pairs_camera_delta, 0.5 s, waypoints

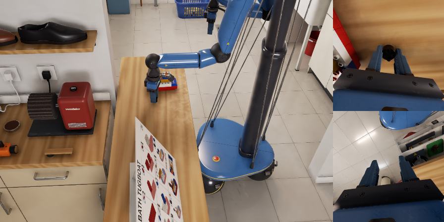R 267 -492 1869, 0 75 67, -22 65 -73, 50. L -63 -67 1601, 0 75 66, -23 65 -73, 31. Base. Camera 1034, 0 -75 -67

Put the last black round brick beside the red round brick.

R: position x=+0 y=+0 z=+0 | L: position x=+0 y=-31 z=-25 rotation rx=+0.0 ry=+0.3 rz=+0.4 grip=-31 | base forward=+0 left=+0 turn_left=+0.0
